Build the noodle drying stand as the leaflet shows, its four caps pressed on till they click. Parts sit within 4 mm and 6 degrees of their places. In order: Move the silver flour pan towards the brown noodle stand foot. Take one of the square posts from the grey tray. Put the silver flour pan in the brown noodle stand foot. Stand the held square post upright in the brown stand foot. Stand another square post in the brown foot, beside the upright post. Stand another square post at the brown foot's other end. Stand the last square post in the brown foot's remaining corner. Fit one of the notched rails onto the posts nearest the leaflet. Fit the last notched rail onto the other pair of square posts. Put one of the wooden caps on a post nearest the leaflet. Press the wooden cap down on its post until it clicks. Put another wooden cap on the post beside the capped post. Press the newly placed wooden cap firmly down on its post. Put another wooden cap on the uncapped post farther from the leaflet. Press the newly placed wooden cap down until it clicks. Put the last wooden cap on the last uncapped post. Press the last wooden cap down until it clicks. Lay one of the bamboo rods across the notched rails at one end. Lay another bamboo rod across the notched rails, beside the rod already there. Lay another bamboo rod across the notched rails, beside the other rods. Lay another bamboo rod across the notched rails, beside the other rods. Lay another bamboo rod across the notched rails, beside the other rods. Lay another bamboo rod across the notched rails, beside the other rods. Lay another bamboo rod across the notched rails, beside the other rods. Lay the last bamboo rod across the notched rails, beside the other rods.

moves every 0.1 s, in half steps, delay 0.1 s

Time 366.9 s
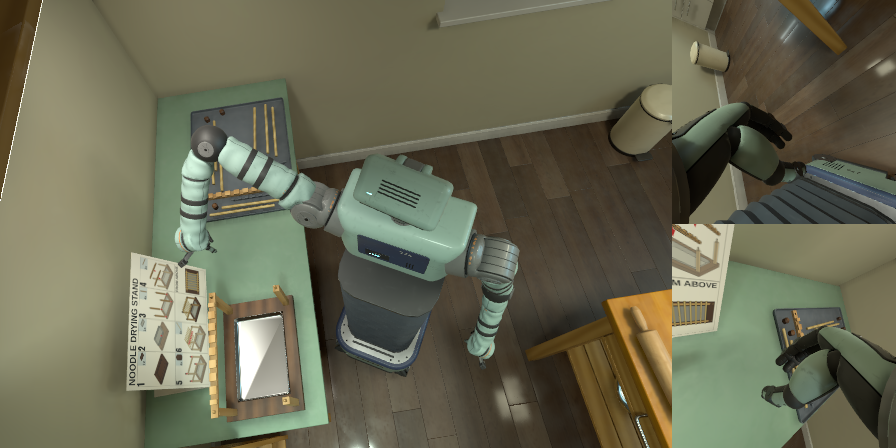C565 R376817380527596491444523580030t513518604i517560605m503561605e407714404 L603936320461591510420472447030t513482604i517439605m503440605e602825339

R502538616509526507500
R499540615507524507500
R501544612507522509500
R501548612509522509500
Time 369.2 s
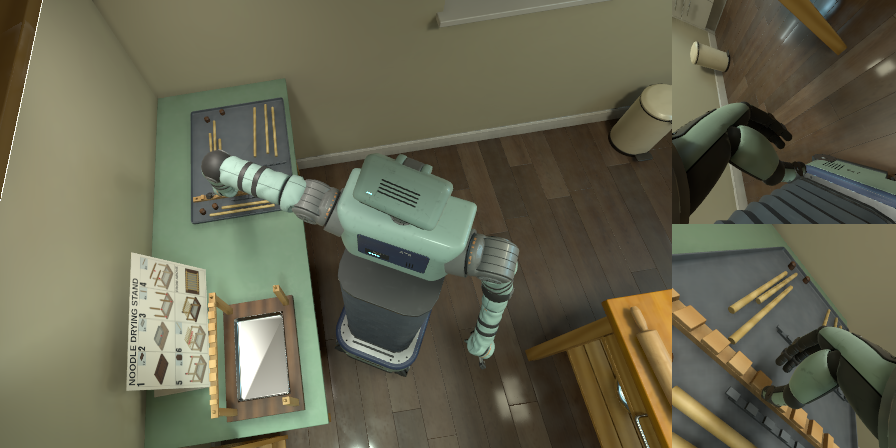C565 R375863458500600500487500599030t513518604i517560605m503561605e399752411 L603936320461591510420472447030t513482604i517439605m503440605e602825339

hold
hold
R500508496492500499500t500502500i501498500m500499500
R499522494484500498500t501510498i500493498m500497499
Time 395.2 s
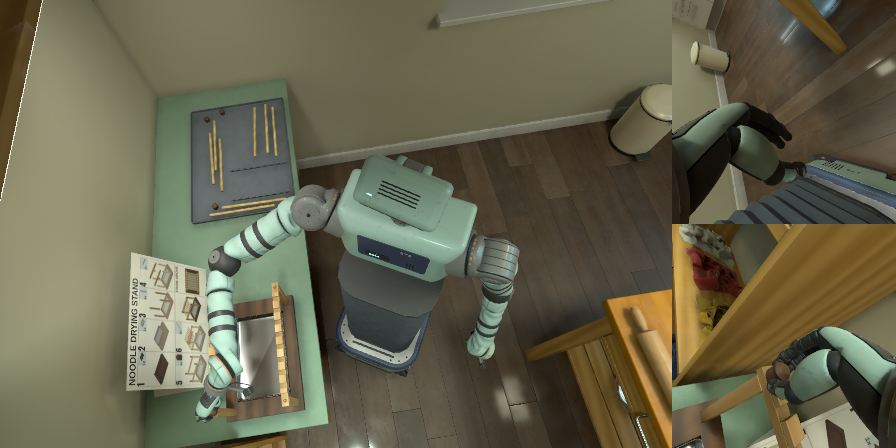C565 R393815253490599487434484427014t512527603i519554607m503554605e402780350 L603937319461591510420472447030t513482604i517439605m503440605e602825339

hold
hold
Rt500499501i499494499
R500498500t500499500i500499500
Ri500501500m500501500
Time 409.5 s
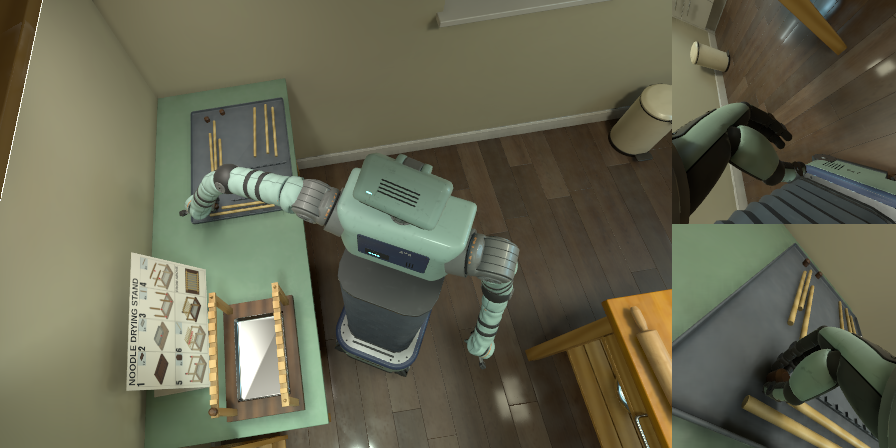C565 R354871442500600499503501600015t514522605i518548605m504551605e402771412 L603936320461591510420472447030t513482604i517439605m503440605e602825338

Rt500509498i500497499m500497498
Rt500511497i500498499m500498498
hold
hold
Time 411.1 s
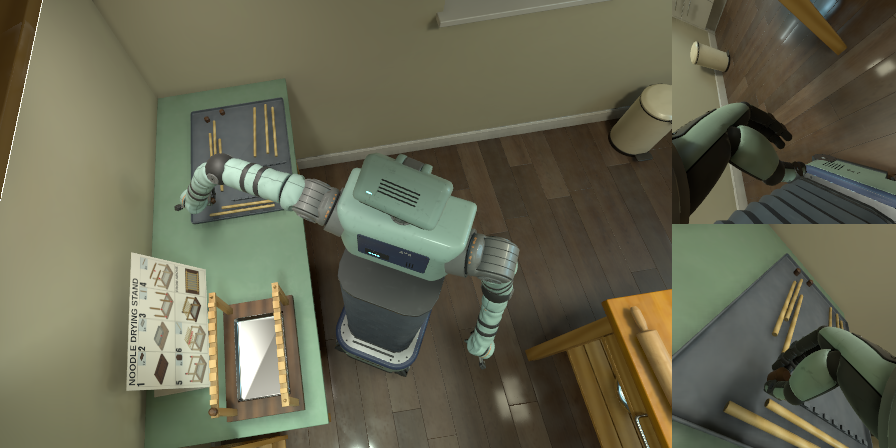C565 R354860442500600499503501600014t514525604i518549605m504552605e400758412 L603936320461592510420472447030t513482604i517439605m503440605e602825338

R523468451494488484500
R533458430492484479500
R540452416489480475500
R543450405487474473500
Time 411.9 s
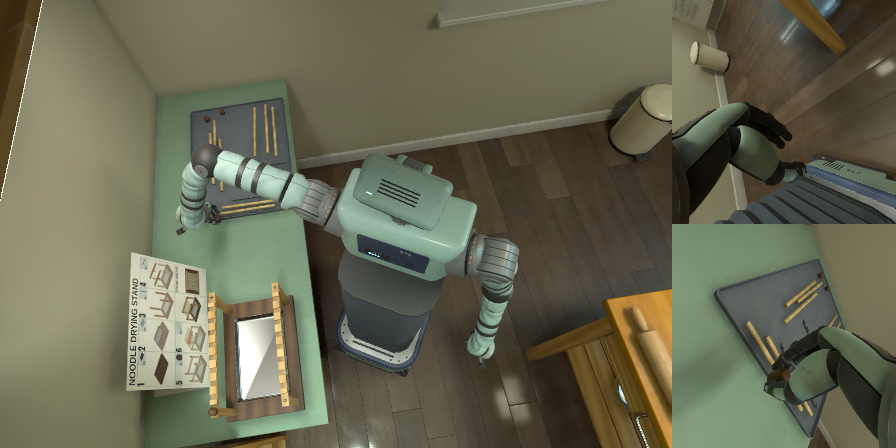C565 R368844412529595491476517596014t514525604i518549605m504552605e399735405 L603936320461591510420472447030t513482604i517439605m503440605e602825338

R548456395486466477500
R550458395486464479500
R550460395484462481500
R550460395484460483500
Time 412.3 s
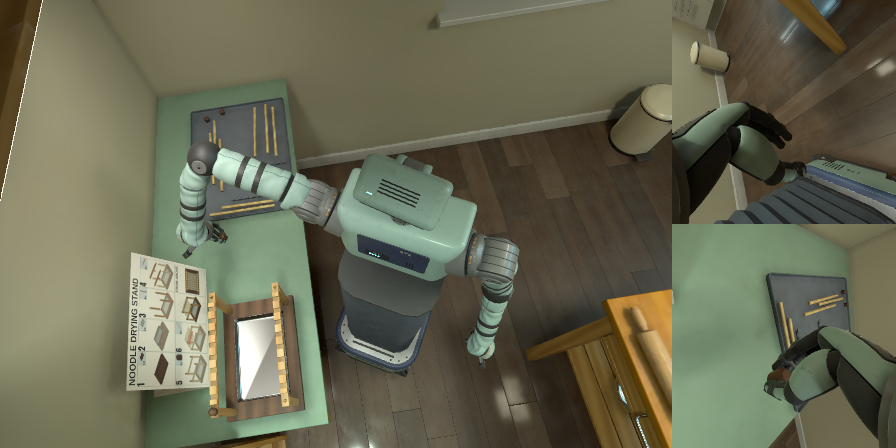C565 R379835389545589492455531584014t514525604i518549605m504552605e400727401 L603936320461592510420472447030t513482604i517439605m503440605e602825338

R552460392484460485500
R552462392485460489500
R552464392485460491500
R552464392485458493500
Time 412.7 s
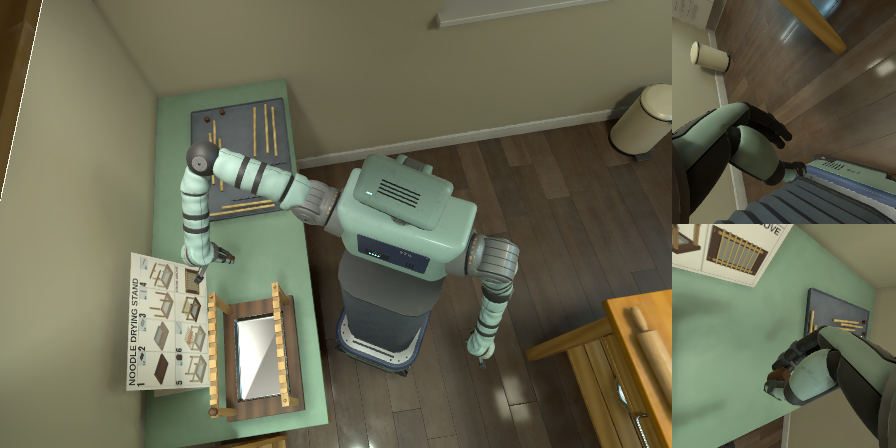C565 R390827366555583498436544563014t514525604i518549605m504552605e400726400 L603936320461591510420472447030t513482604i517439605m503440605e602825338

R552466394483456496500
R552468394484458498500
R554470392484458500500
R554470392484458502500
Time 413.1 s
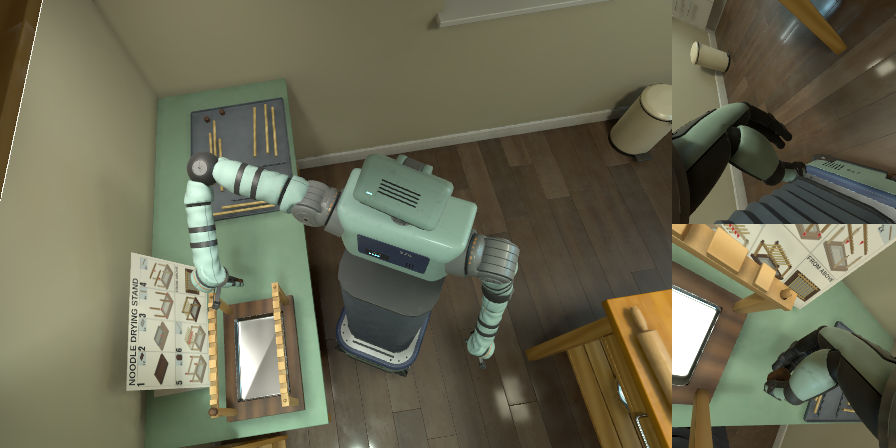C565 R401820343557582508421551534014t514525604i518550605m504552605e396739399 L603936320461591510420472447030t513482604i517439605m503440605e602825338

R554470392482458504500
R556472392483458508500
R556474394481458510500
R556476396481458512500
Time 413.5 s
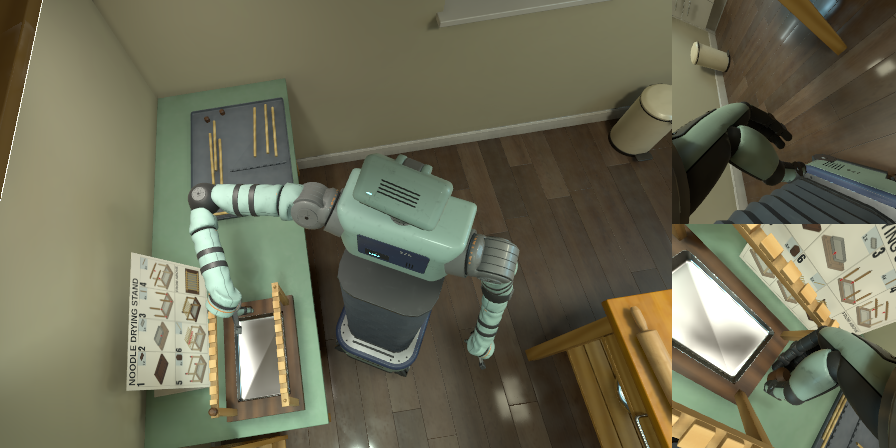C565 R413814319550585516413550500014t514525604i518550605m504552605e392757384 L603936320461592510420472447030t513482604i517439605m503440605e602825338

R558476396481460514500
R558478396479460514500
R556480398478460516500e529544407
R556482398478462518500e537546410
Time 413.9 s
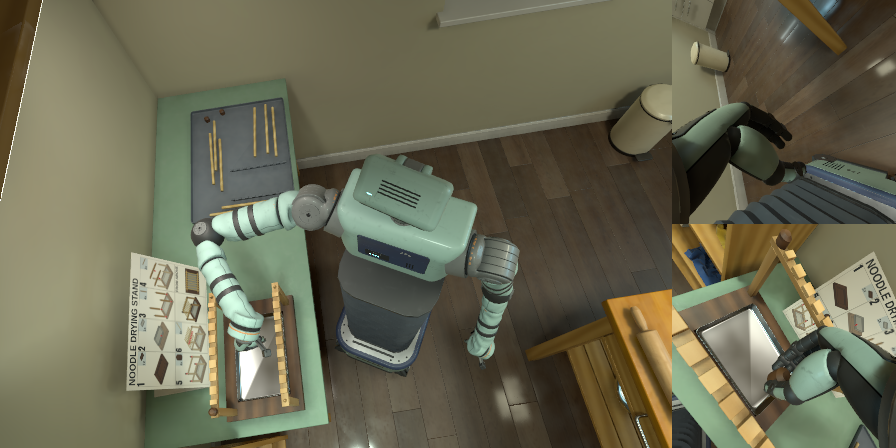C565 R424809295535592517415539465014t514525604i518550605m504552605e394766362 L603936320461591510420472447030t513482604i517439605m503440605e602825338

R556484398476464520500e544542413
R555488402476466520500e549542423
R551494408478468520500
R543496423480474518500
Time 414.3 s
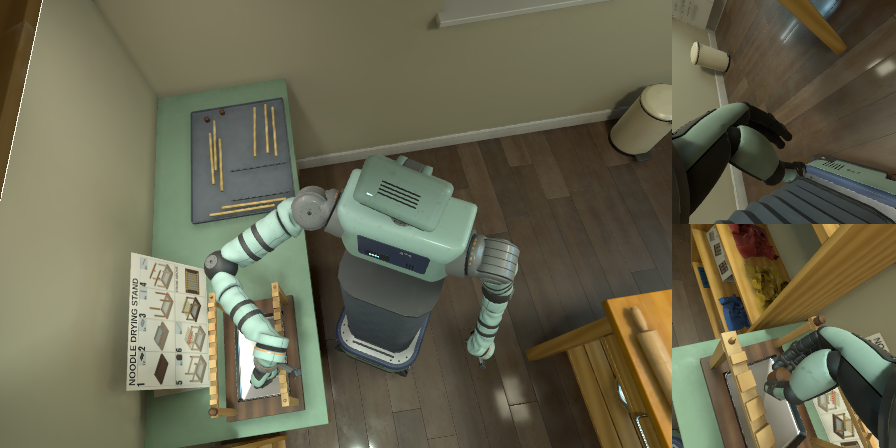C565 R436806272516598509424518437014t514525604i518550605m504552605e403775342 L603937319461591510420472447030t513482604i517439605m503440605e602825339

R534502440481480514500
R519516468489488507500
R503528494
R496520504498500500500
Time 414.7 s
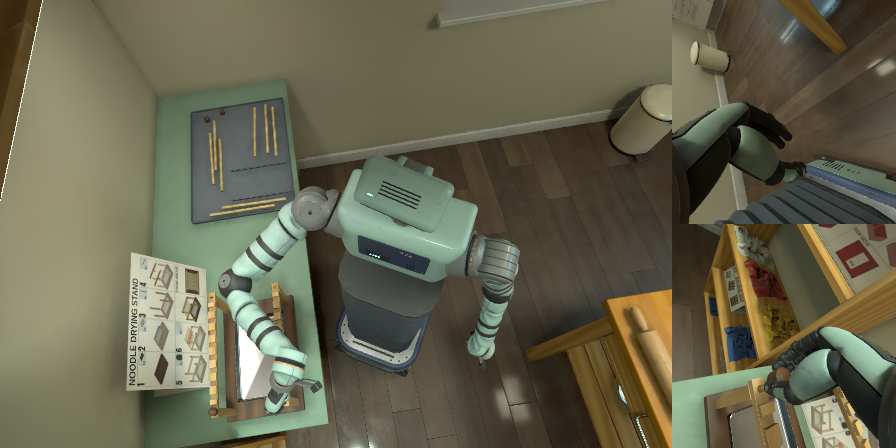C565 R443807258505600500434503425014t514525604i518550605m504552605e411780333 L604937319461591511420472447030t513482604i517439605m503440605e602825339

hold
hold
hold
hold
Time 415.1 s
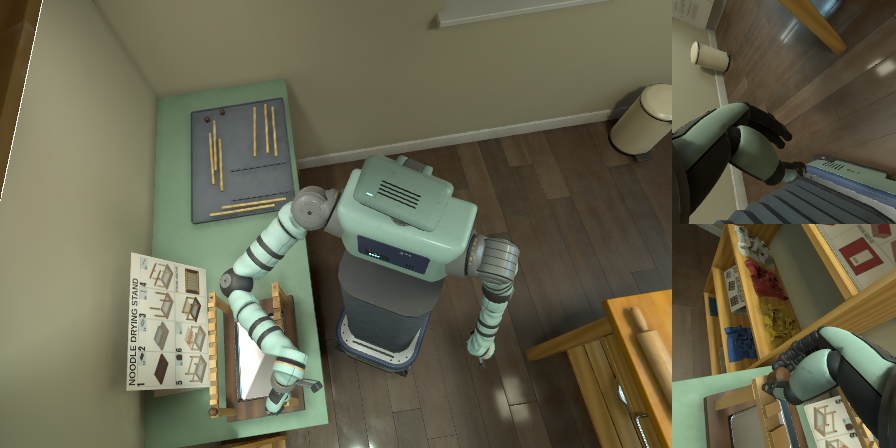C565 R443810258505600499434502425014t514525604i518550605m504552605e412781334 L604937320461591510420472447030t513482604i517439605m503440605e602825339

hold
R500498504
R501498506
R499498506
hold
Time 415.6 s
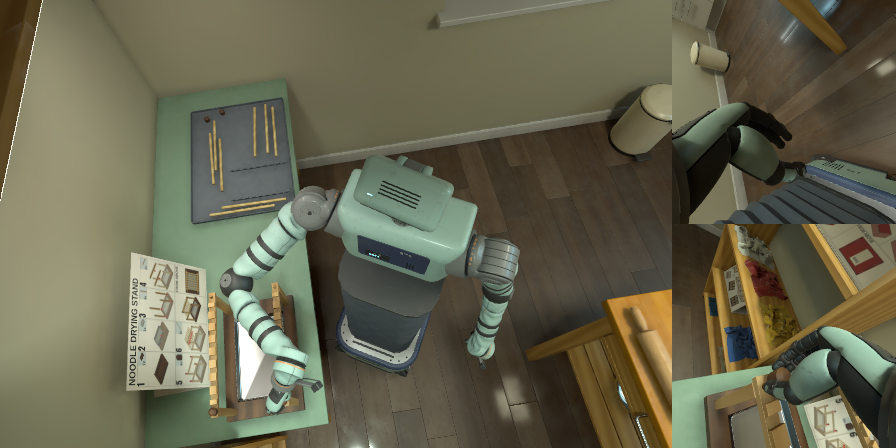C565 R443810258505600499434502425014t514525604i518550605m504552605e411782335 L603937319461591510420472447030t513482604i517439605m503440605e602825339

hold
R504498504499500506500
R507498505497500510500
R505500506497500506500
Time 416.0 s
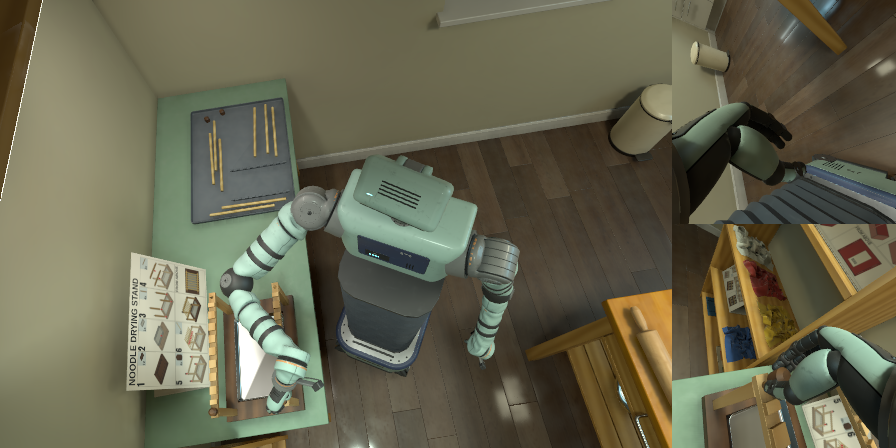C565 R443810259502600498434500425014t514525604i518550605m504552605e411782335 L603937319461591510420472447030t513482604i517439605m503440605e602825339

R502504504
R500508502
R498510502
R500510502
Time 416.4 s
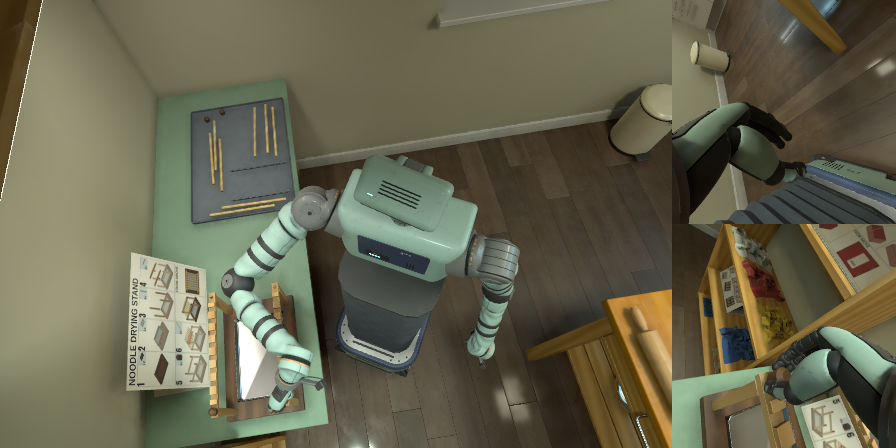C565 R443812259500600497434498425014t514525604i518550605m504552605e412783335 L604937319461591510420472447030t513482604i517439605m503440605e602825339

R500510502
R500510504
R500508504
R500504502
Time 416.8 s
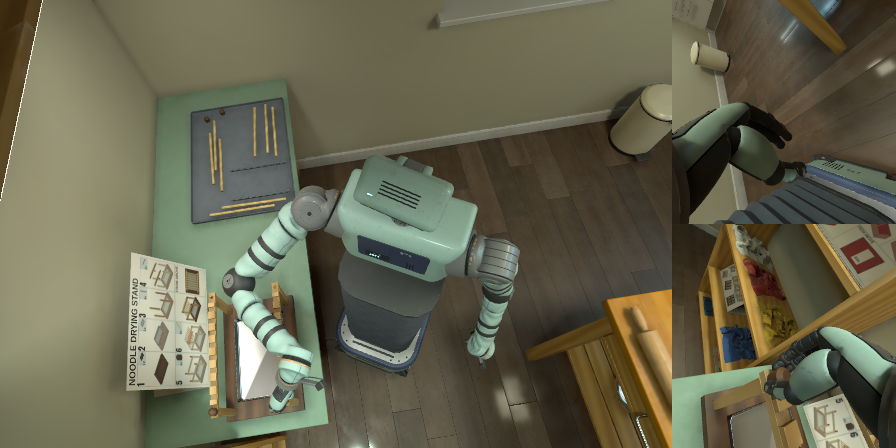C565 R443815259500600497434498425014t514525604i518550605m504552605e412784335 L604937319461591510420472447030t513482604i517439605m503440605e602825339

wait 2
R500498502t499500500i500499500m500499500
Rt500499500i500499500m500499500
Ri500501500m500501500
Rt500499500i500502500m500502500
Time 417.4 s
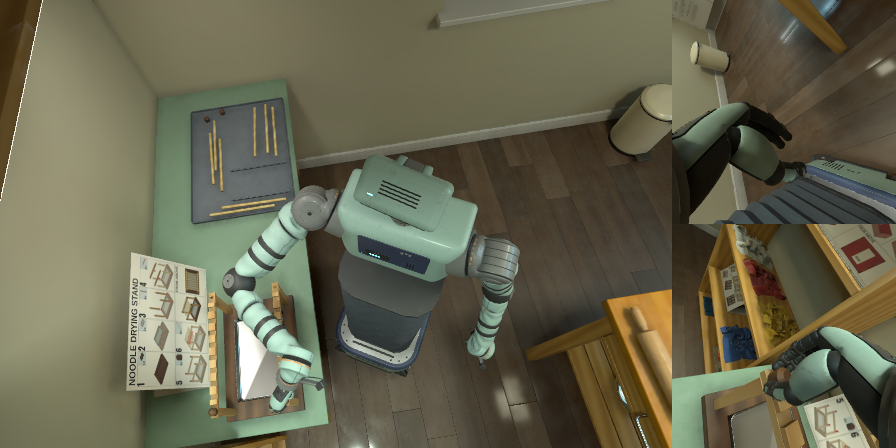C565 R443815259500600497434498425016t513523604i518550605m504553605e412784336 L604937319461591510420472447030t513482604i517439605m503440605e602825339

R500496502t500499500i500503500m500503500
R500494502t500497500i500503500m500503500
R500484502i500505500m500503500
R500474502t500498500i500506500m500503500
R501470506504500500500
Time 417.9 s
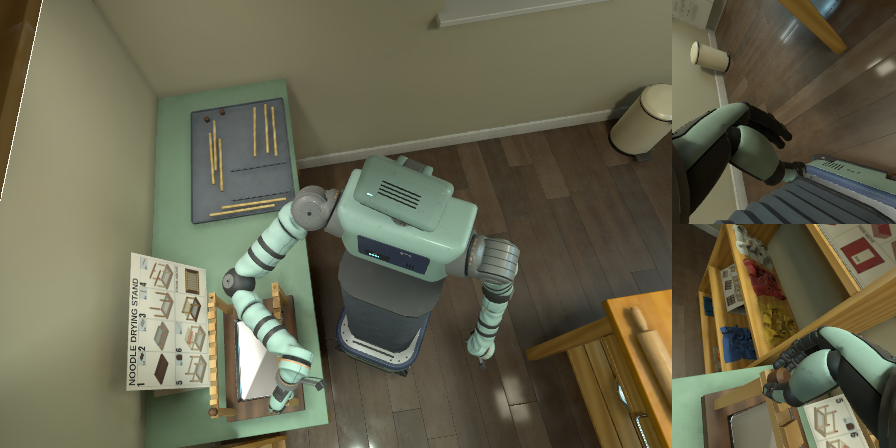C565 R443814259500600497434498425021t513521604i518554605m504556605e412784335 L604937319461591510420472447030t513482604i517439605m503440605e602825339

R499470508506500499500
R499480506504500500500
Rt499500500
R500496502
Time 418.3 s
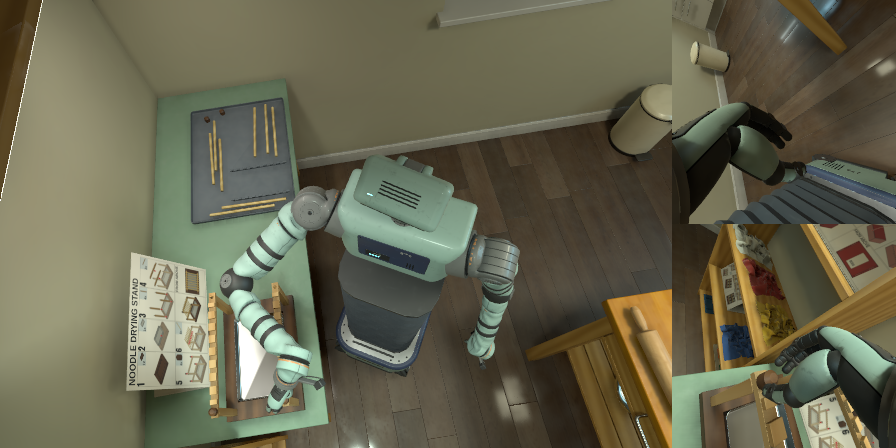C565 R443809260500600500434500425025t513520604i518558605m504558605e411781334 L604937319461591510420472447030t513482604i517439605m503440605e602825339

hold
Rt500503500i500497500m500498500
R500496502t500505500i500495500m500496500
R500494502502500502500i500495500
Rt500504500i500495500m500496500
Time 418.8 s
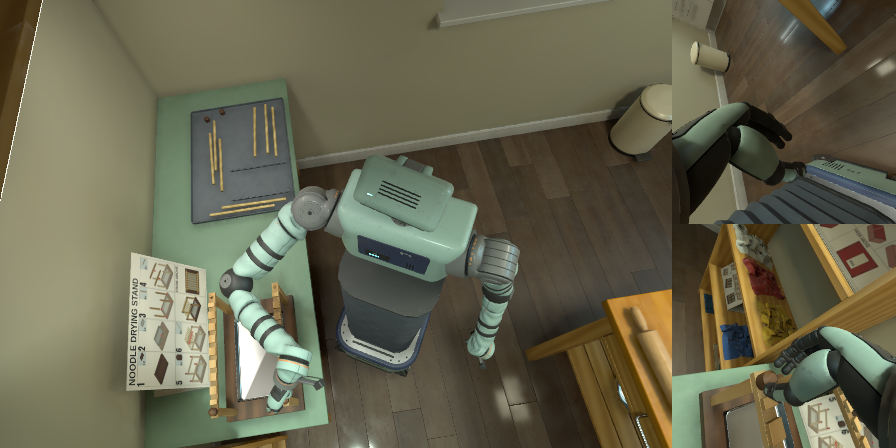C565 R443809260500600500434501425020t513523604i518555605m504556605e412781334 L604937319461591510420472447030t513482604i517439605m503440605e602825339

Rt500504500i500495500m500496500
R500498502i500495500m500496500
Rt500504500i500495500m500496500
Rt500504500i500495500m500496500
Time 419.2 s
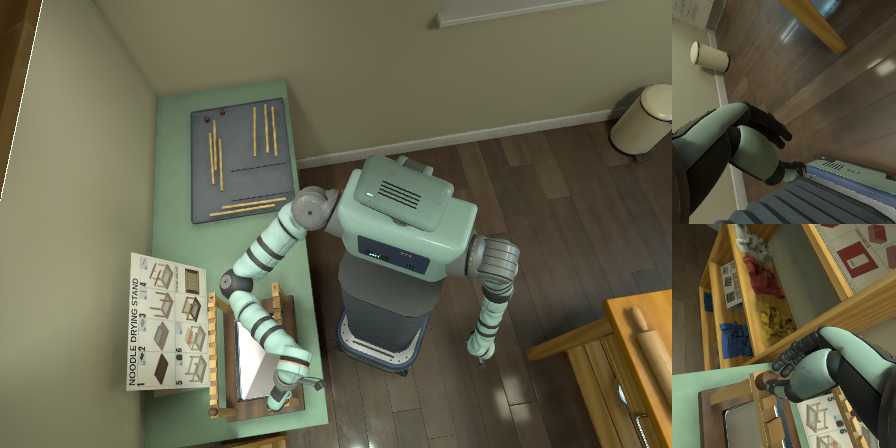C565 R443809260500600501434501425010t513527604i518549605m504551605e412781333 L604937319461591510420472447030t513482604i517439605m503440605e602825339

R500498502t500504500i500494500m500496500
Rt500504500i500494500m500496500
R500500504t500504500m500496500
R500504504t500504500m500496500
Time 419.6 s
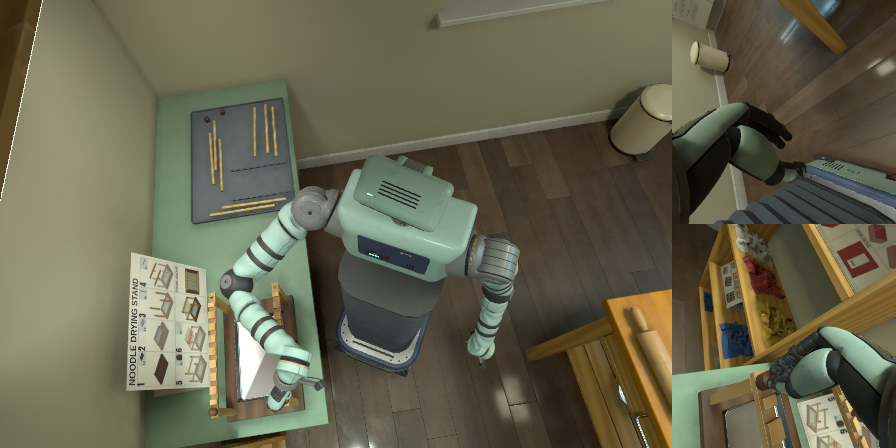C565 R443809260500600501434501425000t513532604i518543606m504546605e412781333 L604937319461591510420472447030t513482604i517439605m503440605e602825339

R500506502t500504500m500496500
R500510502t500505498i500496498m500499499
R500518502t501512496i499493498m500497499
R500524502t504527487i498485492m500493496
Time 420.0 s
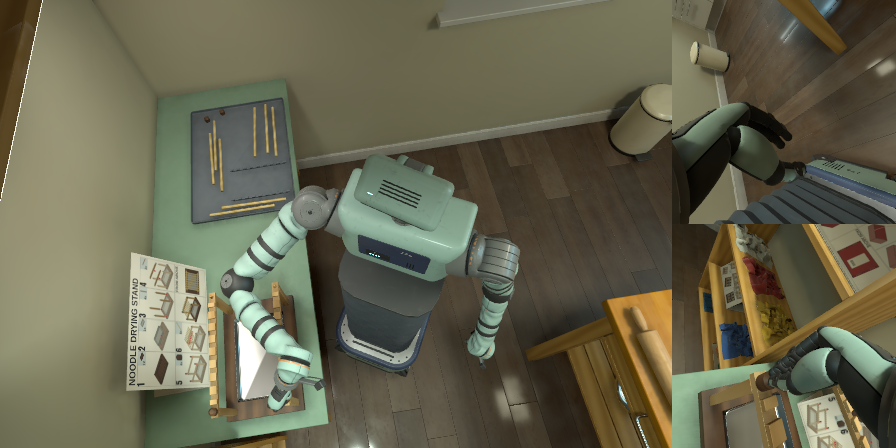C565 R443810260499600501434500425000t512533605i518540605m504543604e412781334 L604937320461591510420472447030t513482604i517439605m503440605e602825339

R500530502t505531484i497481490m500492496
R498532502t504526487i498484492m500495497
Rt504520491i498488494m501498499
Rt503513494i499493496m501500500
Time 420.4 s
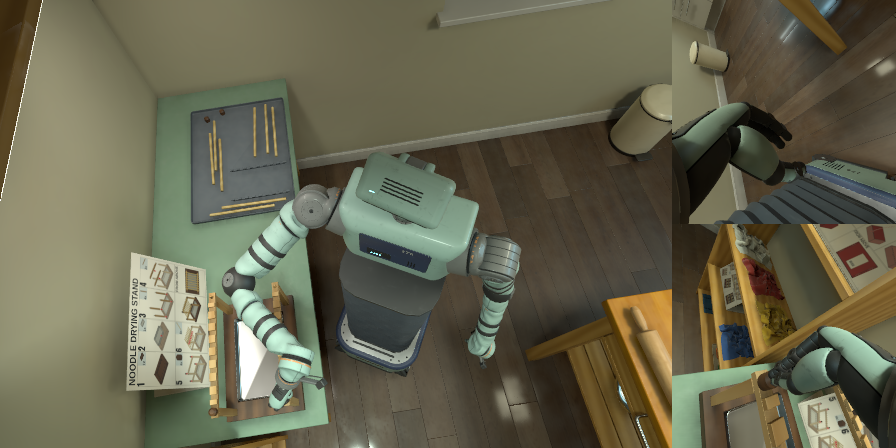C565 R444810260499600500434499425000t511536604i517537604m503539603e412782334 L604937320461591510420471447030t513482604i517439605m503440605e602825338

Rt503507498i499497499m500501501
Rt502506498i499499499m500502501
hold
hold
R496508500t503507498i500499500
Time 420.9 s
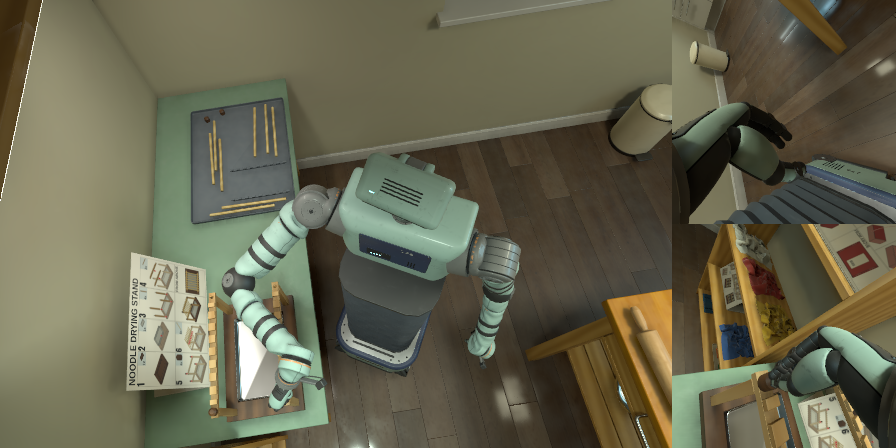C565 R444810260499600500434500425000t510534604i517537603m504541603e412782334 L604937320461591510420471447030t513482604i517439605m503440605e602825339

R496490500t503501499i501504502m500506502
R496488498t503492500i501514502m500512501
Rt502485500i501518501m500513500
Rt501485501i500517501m500514501
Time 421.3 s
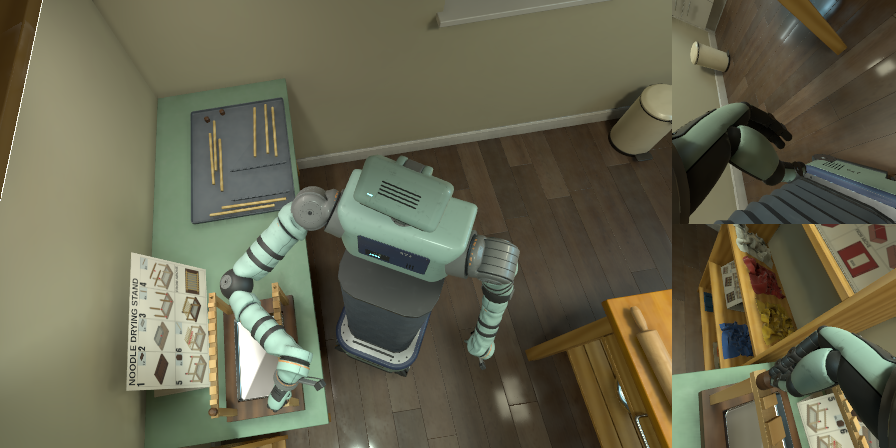C565 R443809260500600501434501425000t511534604i518542606m504546605e412781333 L603937319461591511420472447030t513482604i517439605m503440605e602825339

R502494504498500500500i499512500m500509501
R500502502i499505499
R500512500
R500516500
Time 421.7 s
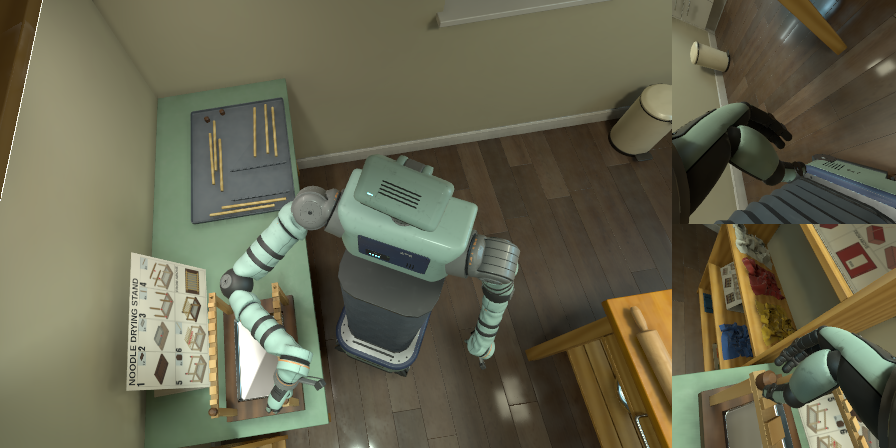C565 R443809260500600501434500425028t512519605i518559606m504560605e412781334 L604937320461591510420472447030t513482604i517439605m503440605e602825339

R498516500
R500516502
R500514504
R500508504
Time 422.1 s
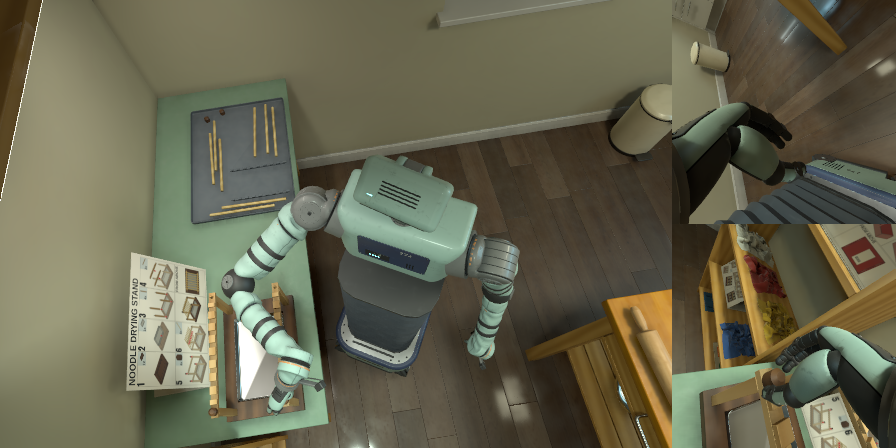C565 R443813259500600501434500425029t512518605i517560605m504560605e412783334 L603937319461591510420472447030t513482604i517439605m503440605e602825339

hold
R500498502
hold
Rt500504500i500498500m500497500
R500496502t500506500i500496500m500494500
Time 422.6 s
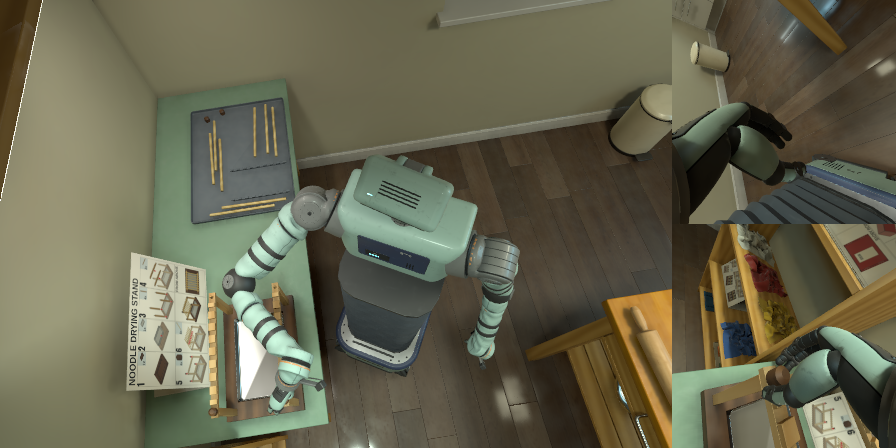C565 R443815260500600501434500425029t512518605i517560605m504560606e412784335 L603937319461591510420472447030t513482604i517439605m503440605e602825339

Rt500506500i500496500
Rt500505500i500496500m500494500
R500496502t500505500i500496500m500494500
Rt500500499i500496500m500499499
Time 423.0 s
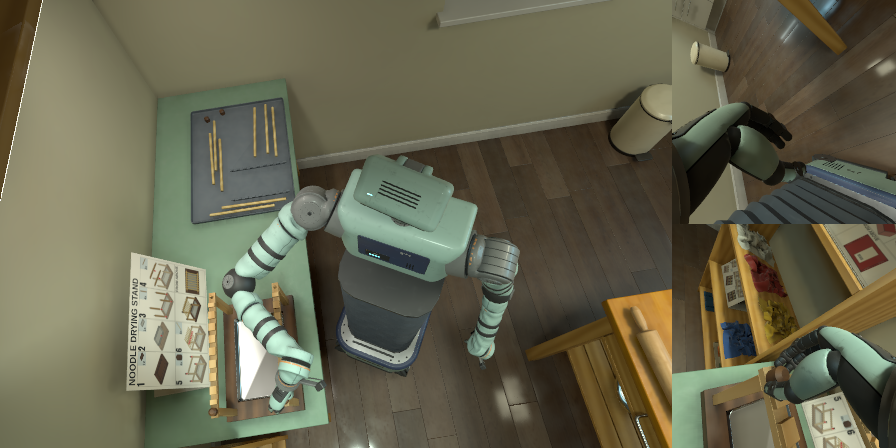C565 R443814260500600501434500425018t513524605i517555605m504554606e412784335 L604937319461591510420472447030t513482604i517439605m503440605e602825339

Rt500500499i500496500m500500499
R500494502i500495500
R500492502i500499500
R500492502t501506499i500499499m500498499
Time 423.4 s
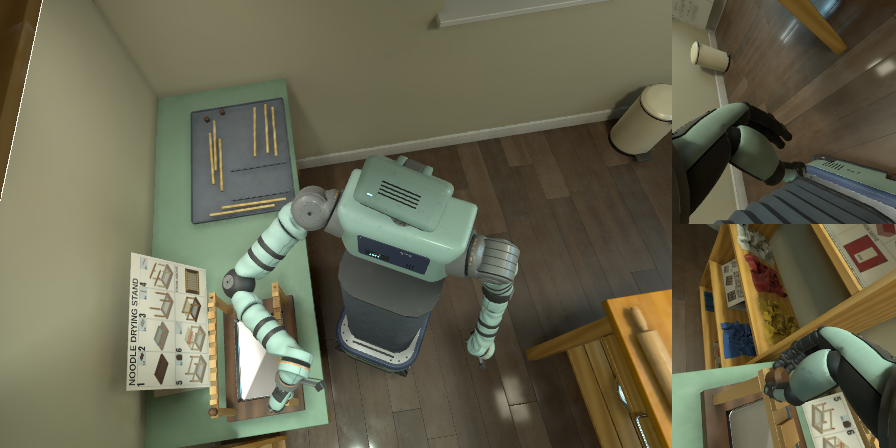C565 R443814260500600501434500425017t512523604i518551606m504554605e412784335 L603937319461591510420472447030t513482604i517439605m503440605e602825339

R500492504t501507499i500499499
Ri500498499
Rt500506499i500497499m500497499
Rt500507498i500496499m500496499
hold
Rt500505499i500497499m500497499
R500500502t500502500i500499500m500499500
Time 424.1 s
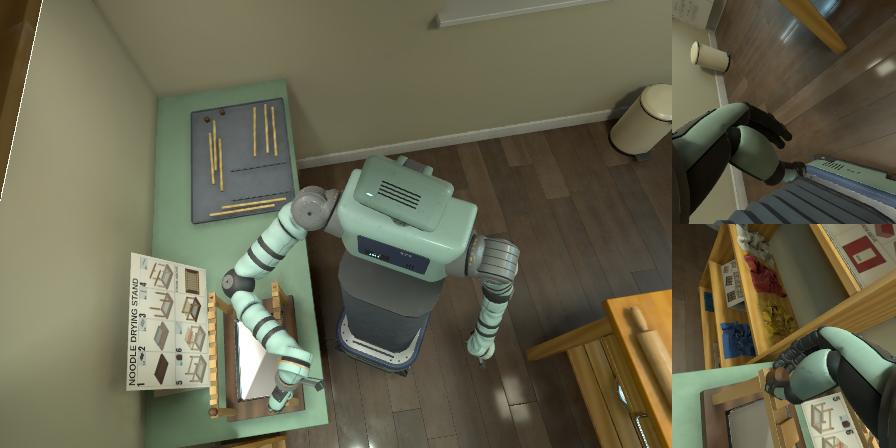C565 R443813260500600501434500425015t513525604i518551605m504554605e412783335 L603937319461591510420472447030t513482604i517439605m503440605e602825339

R500502502t500499500i500501500m500501500
R500502502t500499500i500502500m500502500
R500496502t500498500i500503500m500503500
R500478502t500497500i500503500m500503500
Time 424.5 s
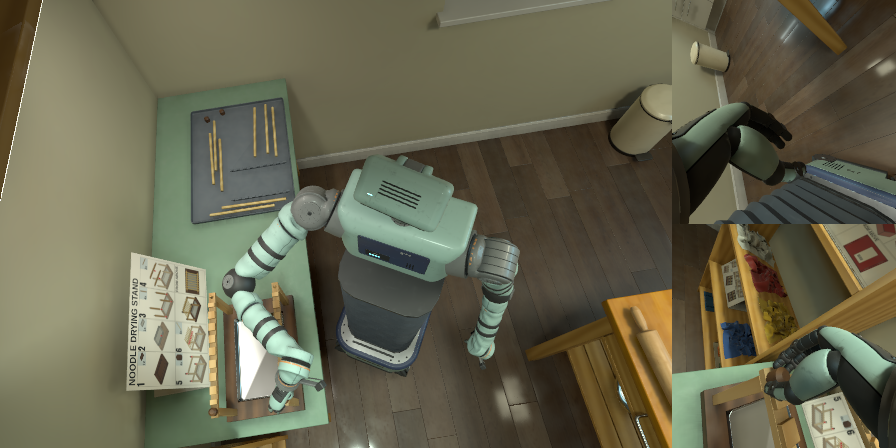C565 R443814260500600501434500425018t513524605i518553605m503555605e412784335 L604937319461591510420472447030t513482604i517439605m503440605e602825339

R500462502t500494500i500507500m500506500
R502454502
R502454502i500505500
R502472504
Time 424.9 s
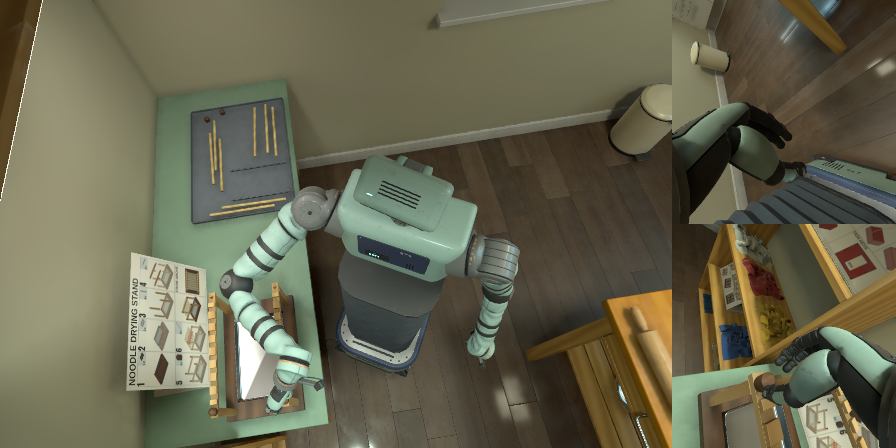C565 R443807259500600500434500425029t512519605i518559605m503561605e412780333 L603937319461591510420472447030t513482604i517439605m503440605e602825339

hold
R500496502i500501500
hold
hold
B496498500
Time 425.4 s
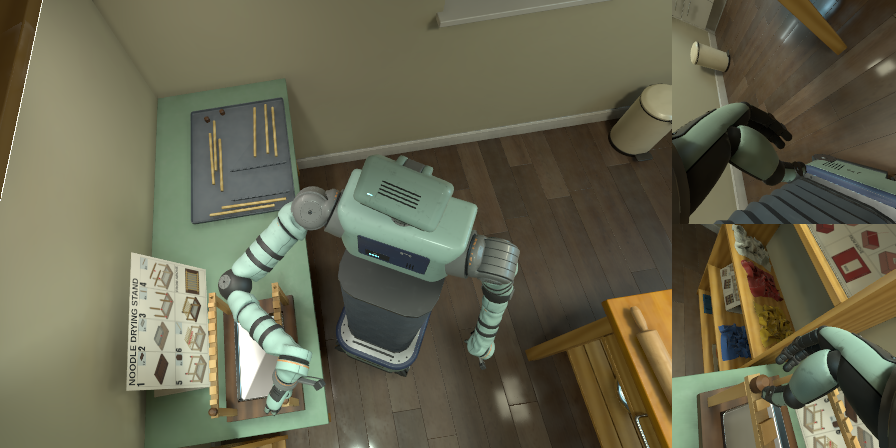C565 R443805260500600501434500425031t512518605i518561605m503562605e411779332 L603937319461591510420472447030t513482604i517439605m503440605e602825339

B489493500
B481488500
B473484501
B465480501
